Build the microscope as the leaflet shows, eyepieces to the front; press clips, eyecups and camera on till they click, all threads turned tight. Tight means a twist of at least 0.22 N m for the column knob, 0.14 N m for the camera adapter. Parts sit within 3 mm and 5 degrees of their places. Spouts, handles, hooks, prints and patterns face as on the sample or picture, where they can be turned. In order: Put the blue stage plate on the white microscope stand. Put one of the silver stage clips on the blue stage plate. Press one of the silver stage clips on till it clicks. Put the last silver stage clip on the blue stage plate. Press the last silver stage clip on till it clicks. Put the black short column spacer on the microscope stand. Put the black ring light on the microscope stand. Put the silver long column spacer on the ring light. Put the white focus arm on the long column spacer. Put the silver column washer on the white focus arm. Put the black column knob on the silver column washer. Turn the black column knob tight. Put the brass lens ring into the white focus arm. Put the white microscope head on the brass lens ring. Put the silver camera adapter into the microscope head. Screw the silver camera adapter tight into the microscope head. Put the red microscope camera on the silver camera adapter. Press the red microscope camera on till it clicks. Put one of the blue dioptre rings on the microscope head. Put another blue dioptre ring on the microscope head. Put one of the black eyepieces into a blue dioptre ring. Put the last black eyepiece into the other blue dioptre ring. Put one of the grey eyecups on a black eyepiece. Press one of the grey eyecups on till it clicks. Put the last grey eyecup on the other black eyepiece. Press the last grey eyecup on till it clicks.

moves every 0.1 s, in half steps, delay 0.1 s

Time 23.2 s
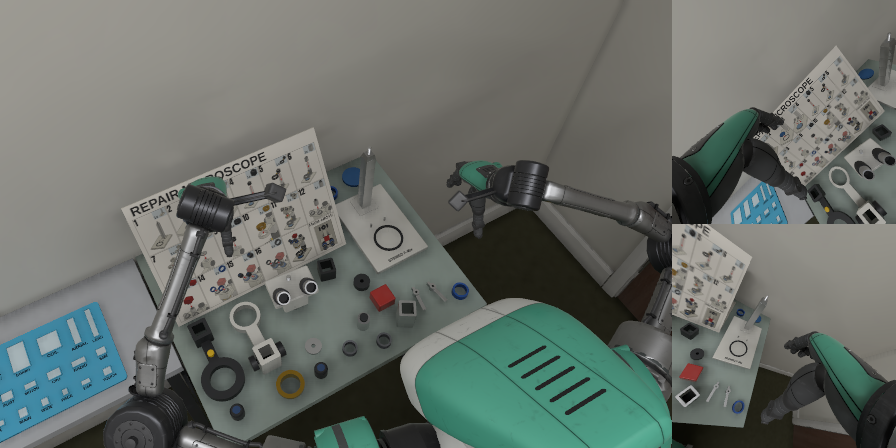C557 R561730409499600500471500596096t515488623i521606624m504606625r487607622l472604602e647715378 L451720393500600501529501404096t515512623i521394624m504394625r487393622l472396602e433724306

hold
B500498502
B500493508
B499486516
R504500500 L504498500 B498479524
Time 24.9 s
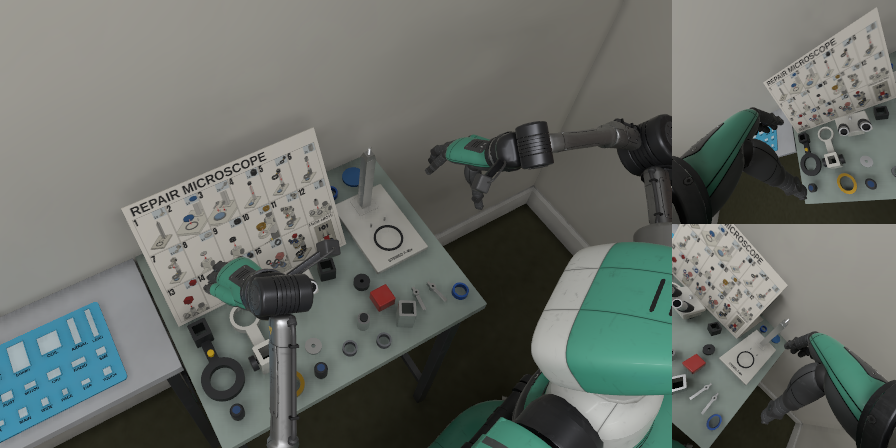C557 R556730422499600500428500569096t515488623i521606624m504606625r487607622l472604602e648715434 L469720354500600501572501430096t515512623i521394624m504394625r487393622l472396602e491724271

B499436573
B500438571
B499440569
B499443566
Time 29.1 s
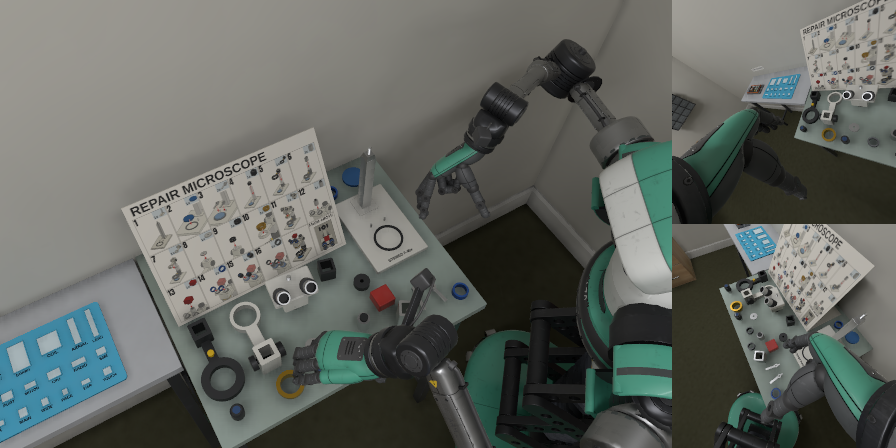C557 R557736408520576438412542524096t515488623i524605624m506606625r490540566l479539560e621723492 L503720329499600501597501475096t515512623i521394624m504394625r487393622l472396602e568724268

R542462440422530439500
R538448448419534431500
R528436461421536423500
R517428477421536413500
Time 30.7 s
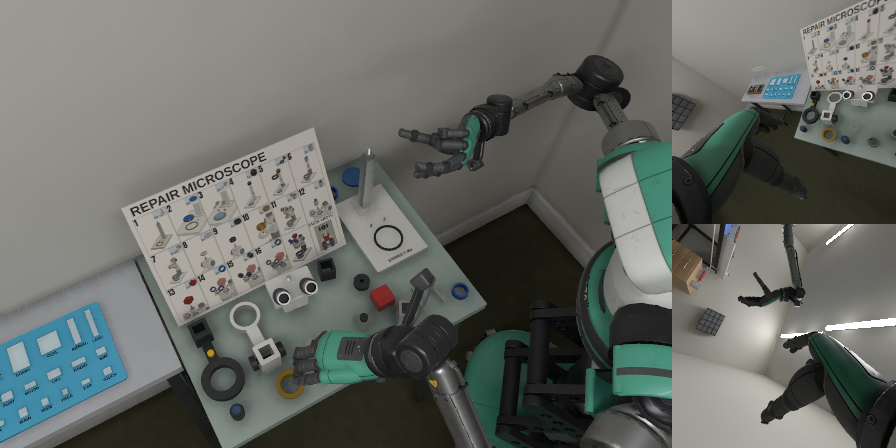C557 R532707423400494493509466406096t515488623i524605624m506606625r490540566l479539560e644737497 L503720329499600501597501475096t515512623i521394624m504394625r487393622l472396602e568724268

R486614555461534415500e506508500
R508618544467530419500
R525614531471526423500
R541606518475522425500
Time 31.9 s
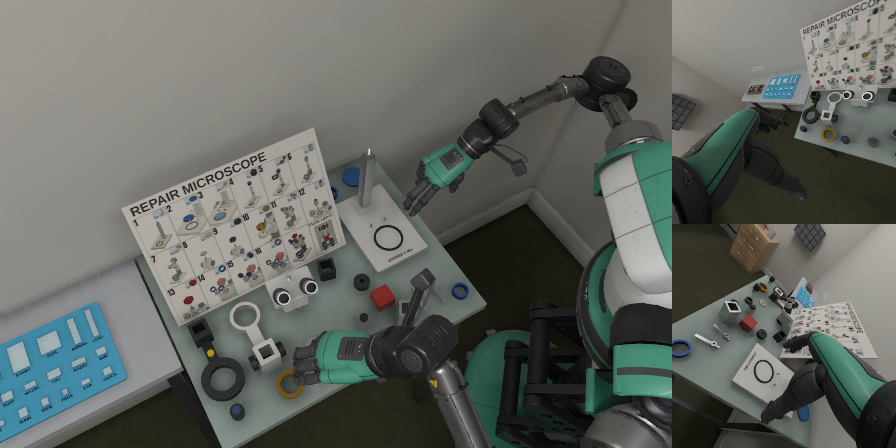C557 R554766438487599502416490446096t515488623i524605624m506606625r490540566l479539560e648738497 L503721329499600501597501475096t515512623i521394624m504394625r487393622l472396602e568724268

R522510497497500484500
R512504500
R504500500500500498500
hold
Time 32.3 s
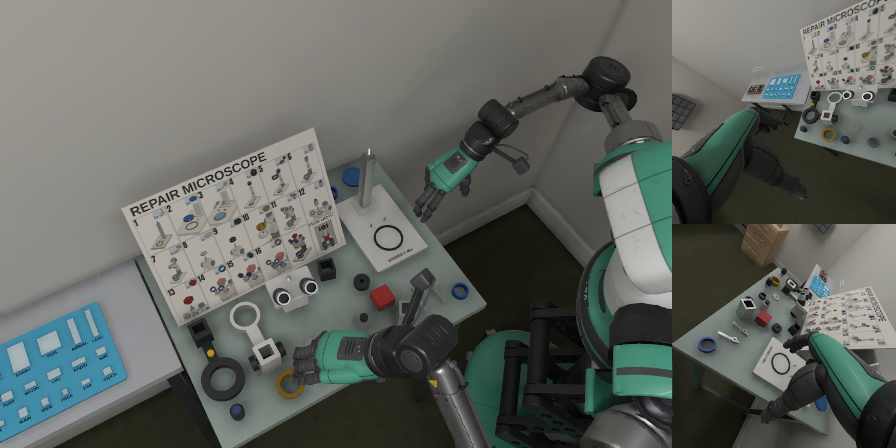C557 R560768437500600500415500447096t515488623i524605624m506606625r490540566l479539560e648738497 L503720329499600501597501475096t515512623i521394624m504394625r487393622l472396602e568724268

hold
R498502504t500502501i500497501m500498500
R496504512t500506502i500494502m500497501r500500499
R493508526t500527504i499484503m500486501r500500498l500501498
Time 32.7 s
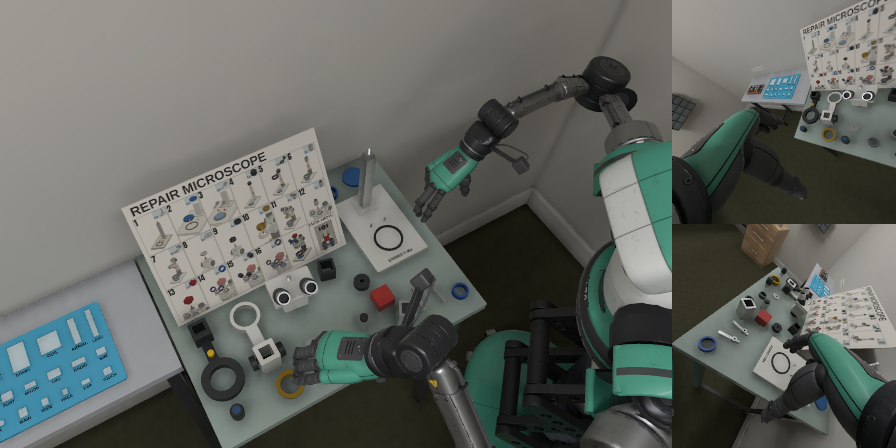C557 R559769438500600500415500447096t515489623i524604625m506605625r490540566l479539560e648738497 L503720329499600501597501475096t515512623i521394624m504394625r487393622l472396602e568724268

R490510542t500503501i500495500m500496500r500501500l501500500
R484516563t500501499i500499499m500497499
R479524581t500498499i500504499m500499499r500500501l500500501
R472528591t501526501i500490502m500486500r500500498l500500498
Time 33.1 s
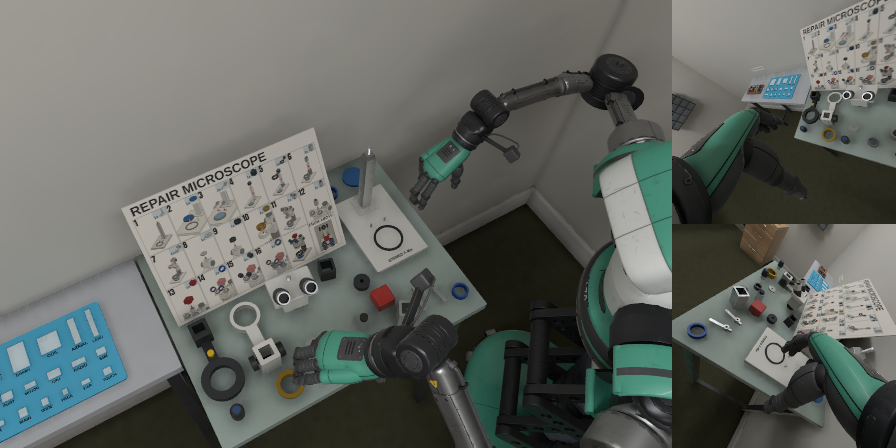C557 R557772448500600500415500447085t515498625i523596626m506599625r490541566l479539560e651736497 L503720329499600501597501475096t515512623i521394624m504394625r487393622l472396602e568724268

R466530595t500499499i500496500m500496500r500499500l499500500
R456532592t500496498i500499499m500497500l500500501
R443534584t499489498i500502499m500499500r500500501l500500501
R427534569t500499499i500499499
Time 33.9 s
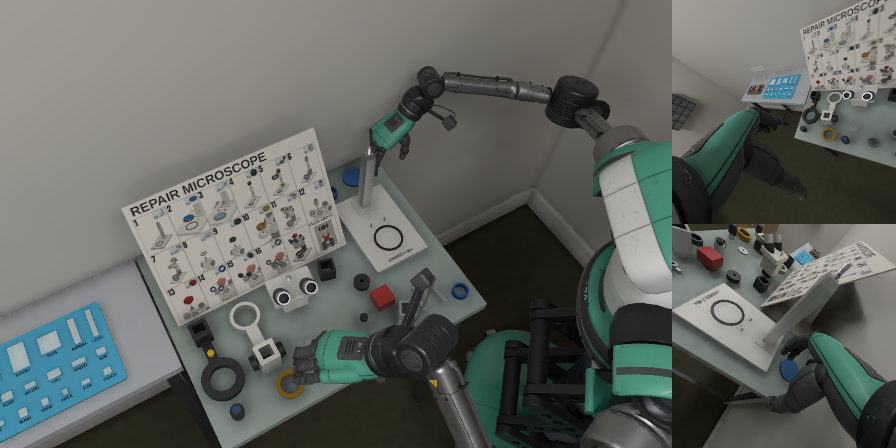C557 R530786479500600499415500447069t515505625i523590626m506588626r490540566l478539560e634748494 L503720329499600501597501475096t515512623i521394624m504394625r487393622l472396602e568724268

R415526515t499500500i500501500m500499500r500501500l501500500
R438532508t500495500i500501500m500504501r500500501
R464534503r500500501l500500501
R484524503
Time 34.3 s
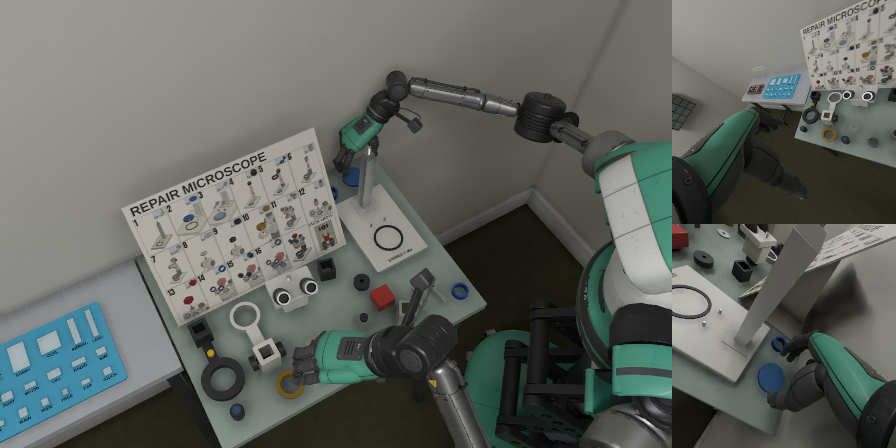C557 R515793482501600499415500447064t515508625i523588626m506586625r490540566l479539559e616753486 L503721329499600501597501475096t515512623i521394624m504394625r487393622l472396602e568724268

R494516502
hold
hold
R500500502
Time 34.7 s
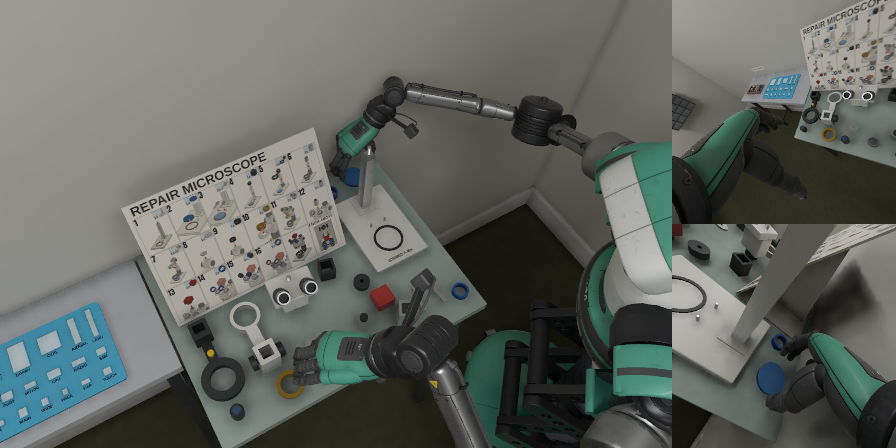C557 R513796482500600500415500447067t515506625i523588626m506588626r490540566l479539560e614754484 L503720329499600501597501475096t515512623i521394624m504394625r487393622l472396602e568724268

hold
hold
hold
R500504500e500494502
R502512502
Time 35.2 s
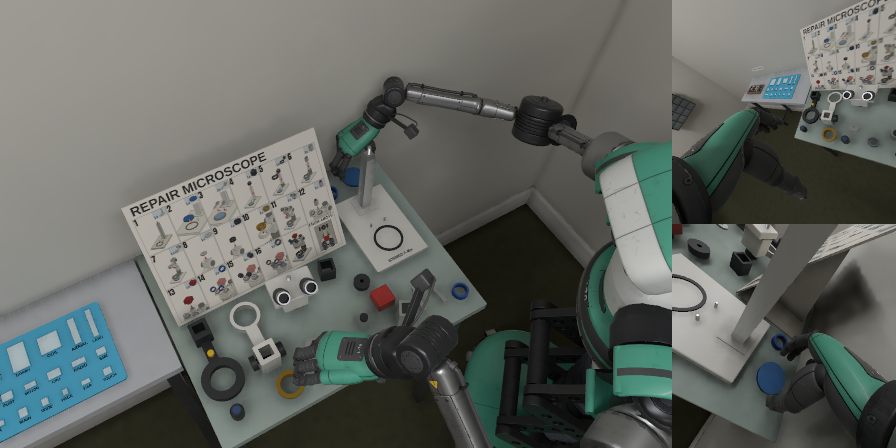C557 R513796482499600501415500447067t515506625i523588626m506588626r490540566l479539560e615754484 L503720328499600501597501475096t515512623i521394624m504394625r487393622l472396602e568724268

R502518502
R502524502
R500528502
R500526502
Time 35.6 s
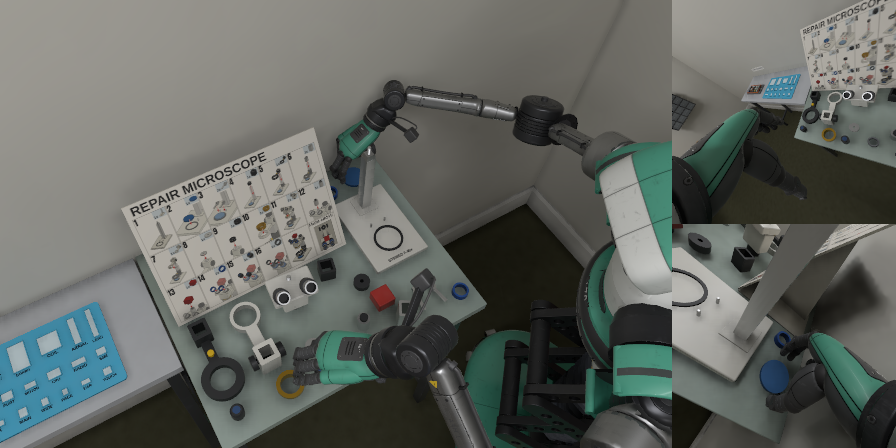C557 R514799482499600501415500447067t515506625i523588626m506588626r490540566l479539560e615754485 L503720329499600501597501475096t515512623i521394624m504394625r487393622l472396602e568724268

R500518502
R500510502496500500500
R500506502
hold
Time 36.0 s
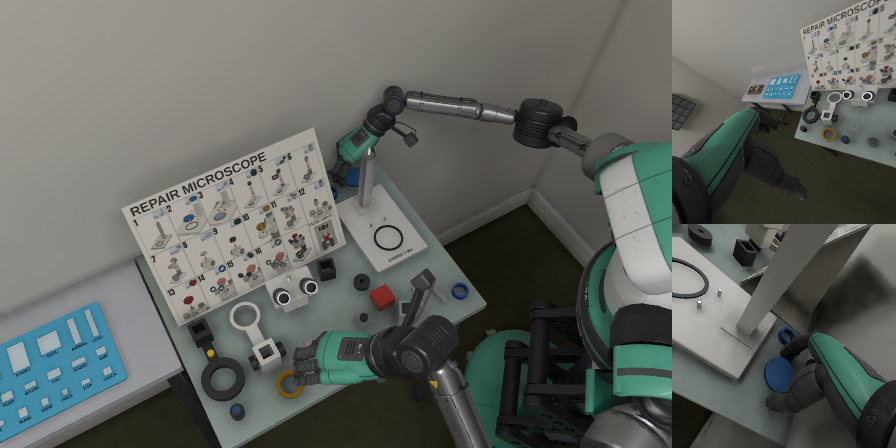C557 R514803482499600500415499447067t515506625i523588626m506588625r490540566l479539560e615756484 L503720328499600501597501475096t515512623i521394624m504394625r487393622l472396602e568724268

R500506502498502498500
Rt500502500i500499500m500497500
Rt500504500i500497500m500495500
hold
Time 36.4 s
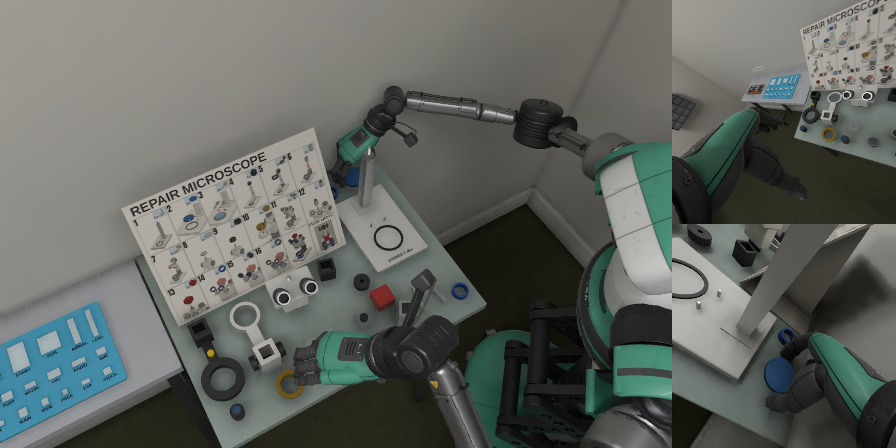C557 R514803482499600500415499447067t515506625i523587626m506587625r490540566l479539560e615756484 L503720328499600501597501475096t515512623i521394624m504394625r487393622l472396602e568724268

Ri500497500m500495500
Rt500505500i500496500m500495500
Rm500495500
Ri500496500m500495500
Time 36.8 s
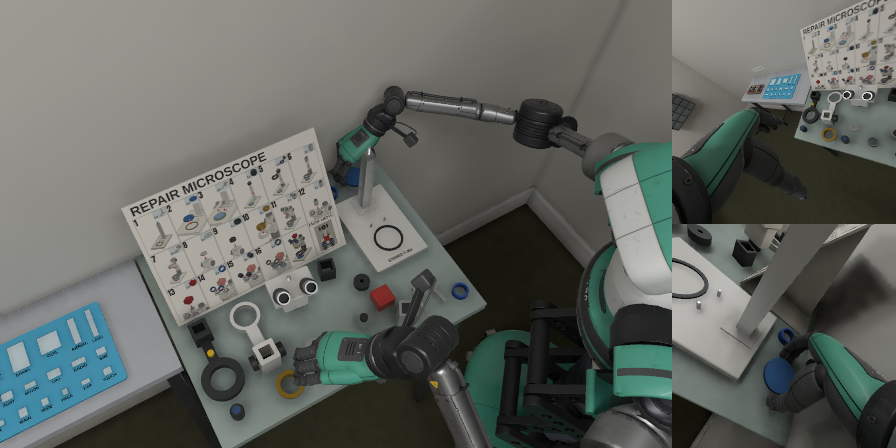C557 R514803482499600500415499447060t515508624i523584626m506581625r490540566l479539560e615756484 L503720328499600501597501475096t515512623i521394624m504394625r487393622l472396602e568724268

Rt500505500i500496500m500495500
Ri500496500m500495500
Rt500505500i500495500m500495500
Rt500499500i500495500m501500500
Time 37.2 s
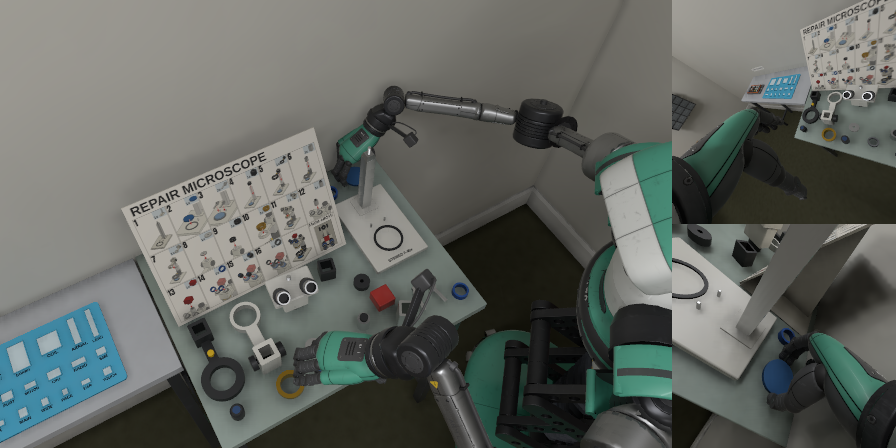C557 R514803482499600500415499447055t515509624i523580626m506577626r490540566l479539560e615756484 L503720328499600501597501475096t515512623i521394624m504394625r487393622l472396602e568724268

Rt500499500i500495500
Ri500494500
hold
Rt500505500i500498499m499497499
Rt501511500i500497499m499495499r500500497l500500498
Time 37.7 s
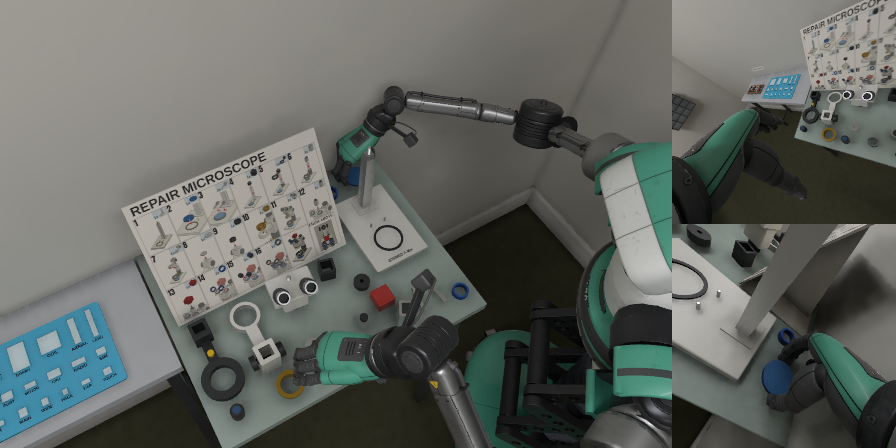C557 R513803482498600500415498447054t515508624i524576626m507578626r490540566l479539560e615756484 L503720328499600501597501475096t515512623i521394624m504394625r487393622l472396602e568724268

Rt501512500i500496499l501500497
Rm500496499r500500497
Ri500495499m500495499r500500497l501501497
Rr500500497
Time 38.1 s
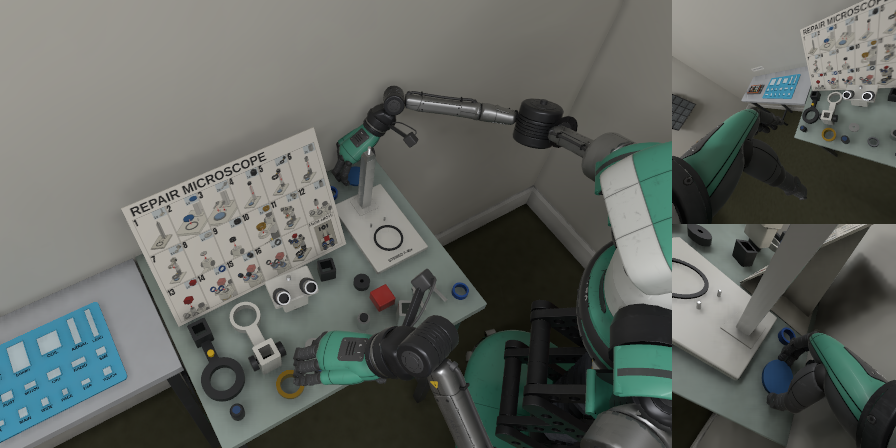C557 R514803482499600500415499447052t515509625i524576625m506576625r490540563l479539557e615756484 L503720328499600501597501475096t515512623i521394624m504394625r487393622l472396602e568724268

Rt500511499r500500497l500500498
Ri499496500r500500497l500500498
R500500502498500500500
R502496500500500500500m500496499r500501497l500501498
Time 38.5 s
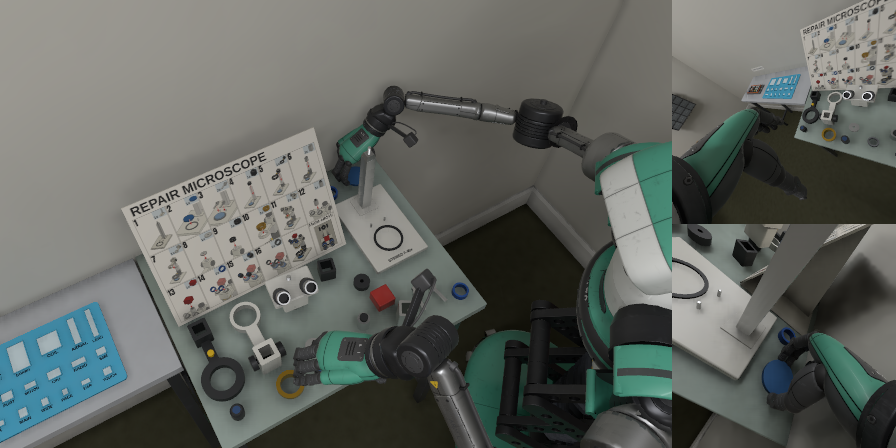C557 R514803482499600500415499447051t515509625i524575625m506576625r491540560l479540555e615756484 L503720328499600501597501475096t515512623i521394624m504394625r487393622l472396602e568724268

R502488500
R500476500
R500460498i499495499m500495499r499501499l500501499
R502450498
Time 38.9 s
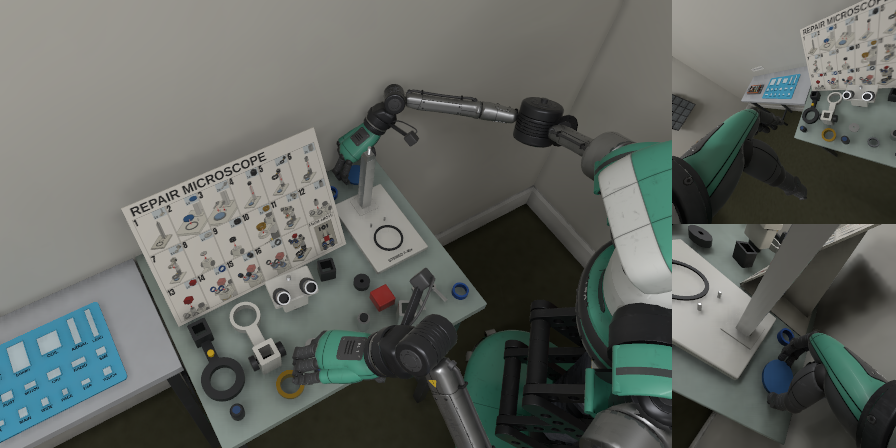C557 R514801483499600501415500447051t515510624i524576626m506576625r491541557l479541552e616755485 L503720329499600501597501475096t515512623i521394624m504394625r487393622l472396602e567724268

R504434494500498500500
R504420490r500501499
R505408486500496498500
R507402484498494498500
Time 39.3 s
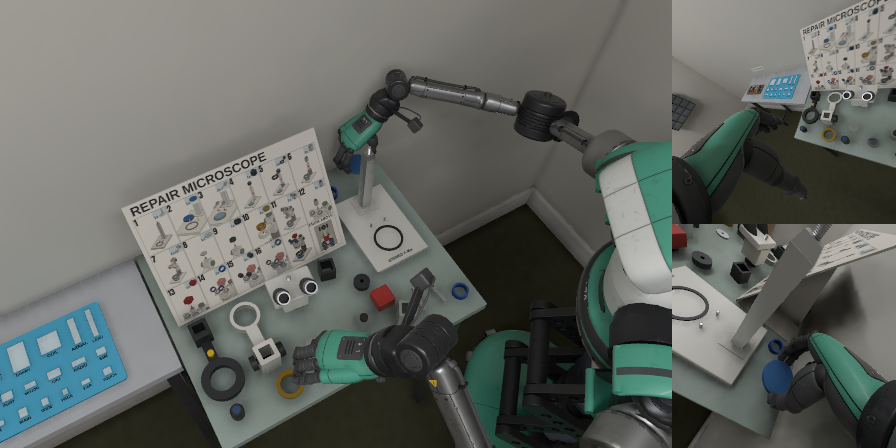C557 R514787481499600501416499446051t515510624i523576625m506576625r490542557l478542552e616751486 L503720329499600501597501475096t515512623i521394624m504394625r487393622l472396602e567724268

R507396484e488460504
R505394486500496500500e486456503
R507394486500496500500
R507396484500494500500
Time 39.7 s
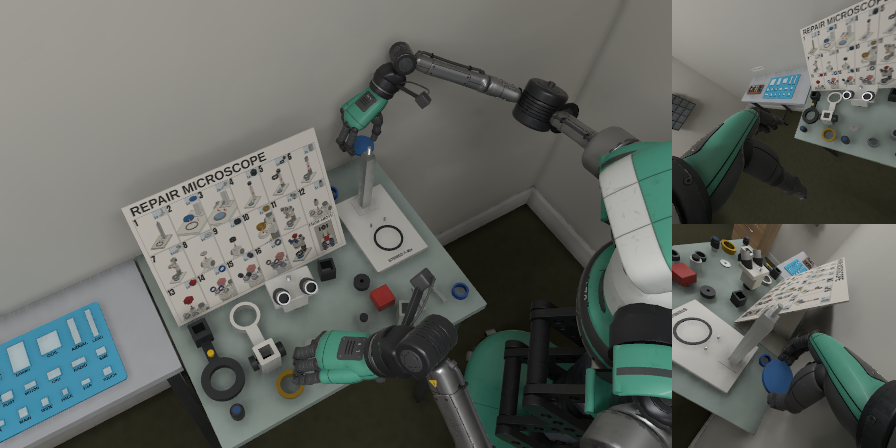C557 R516765478499600501417499444051t515510624i523576625m506576625r490542556l478542551e613743487 L503720329499600501597501475096t515512623i521394624m504394625r487393622l472396602e568724268

R507396480500494500500
R511400474500496498500
R518408459500496498500
R526422441500494500500
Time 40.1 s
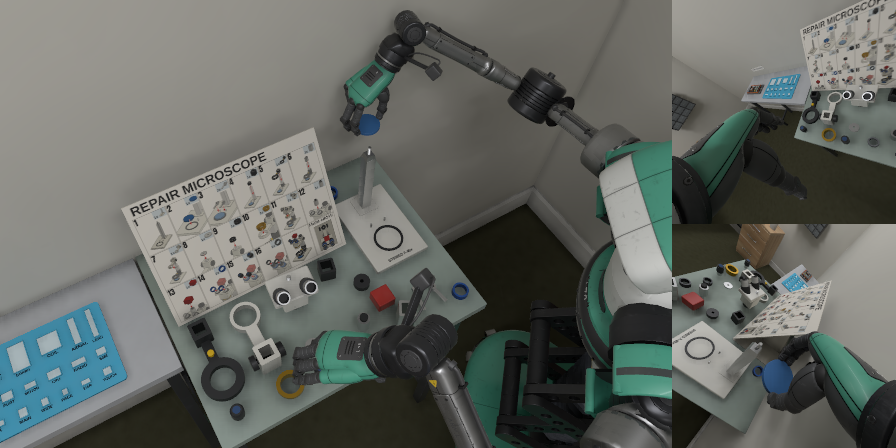C557 R518744474499600500420500440051t515510624i523576625m506576625r490542556l478542551e609735485 L503720329499600501597501475096t515512623i521394624m504394625r487393622l472396602e568724268

R533448423500494500500e506486504
R537478412500494500500
R538512410500494500500
R535540417498494500500
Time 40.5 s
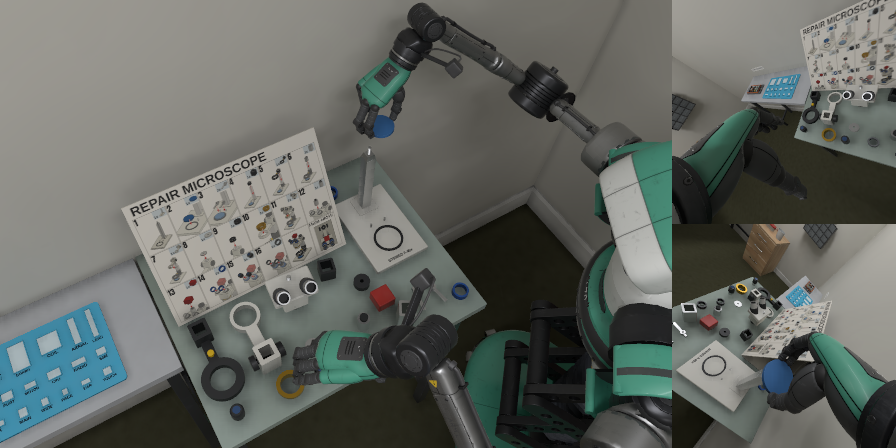C557 R524732458499600501422500437051t515510624i523576625m506576625r490542556l478542551e609731486 L503720329499600501597501475096t515512623i521394624m504394625r487393622l472396602e568724268

R527568433498494498500
R520588451498494498500
R515600467
R511602478498496500500
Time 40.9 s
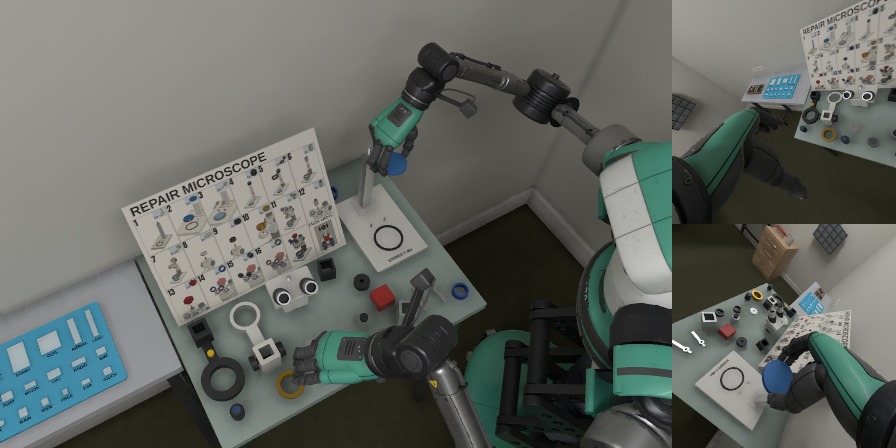C557 R530745444499600501425500434051t515510624i523576625m506576625r490542556l478542551e613739488 L503720329499600501597501475096t515512623i521394624m504394625r487393622l472396602e568724268

R509602482500494500500
R507602484500494500500e528530505
R507602484
R507600484500496500500
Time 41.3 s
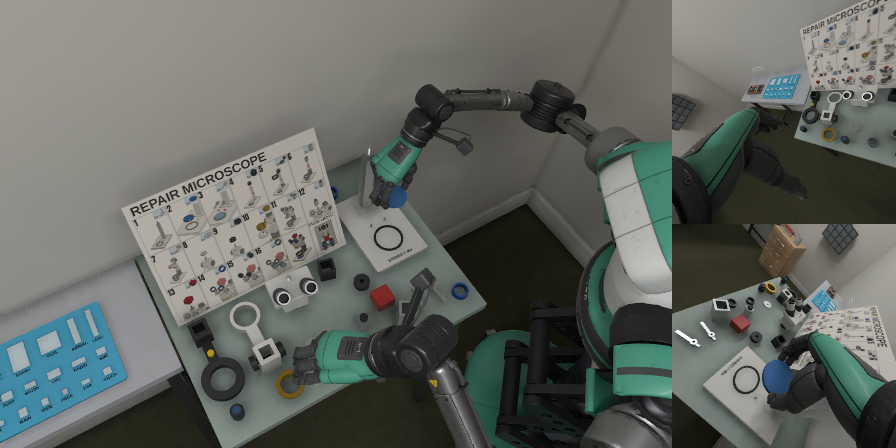C557 R532767439499600501427500431051t515510624i523576625m506576625r490542556l478542551e620748489 L503720329499600501597501475096t515512623i521394624m504394625r487393622l472396602e568724268

R507596484
R506584488500496500500
R504566494
R502548496
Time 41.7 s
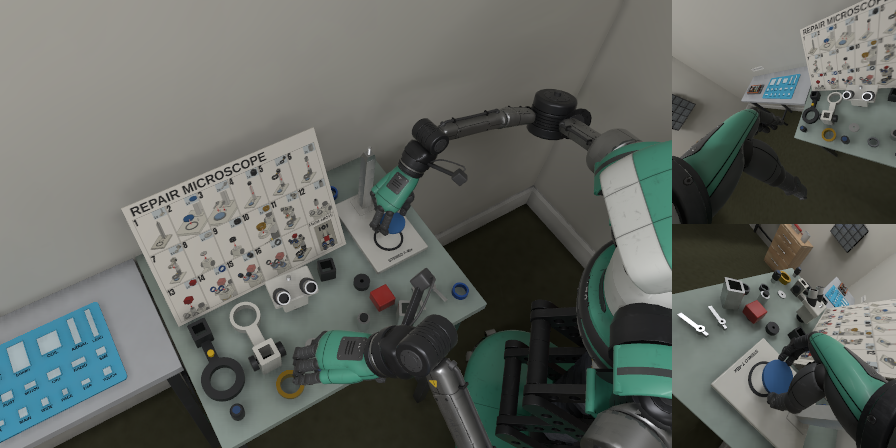C557 R533787436500600501429500430051t515510624i523576625m506576625r490542556l478542551e624754489 L503720329499600501597501475096t515512623i521394624m504394625r487393622l472396602e568724268

R500528500
R500514500
R500506500
hold
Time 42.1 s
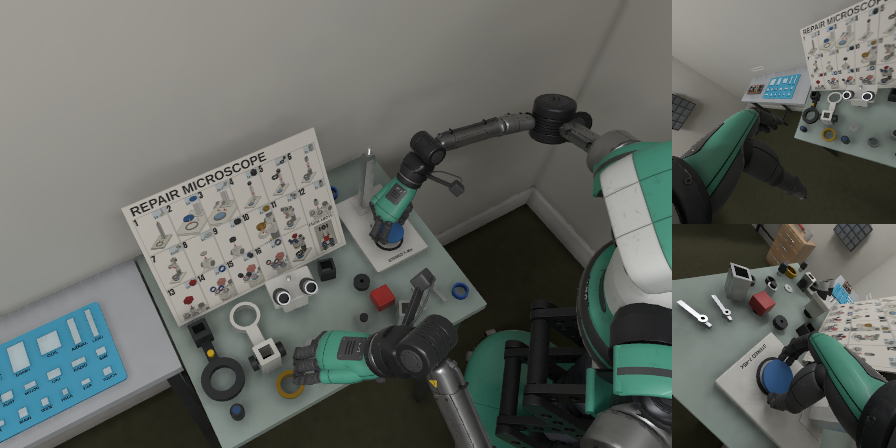C557 R533795436500600501429500429051t515510624i523576625m506576625r490542556l478542551e625756488 L503720329499600501597501475096t515512623i521394624m504394625r487393622l472396602e568724268

hold
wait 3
R498502498500500502500
R496506496
R496508496498500502500
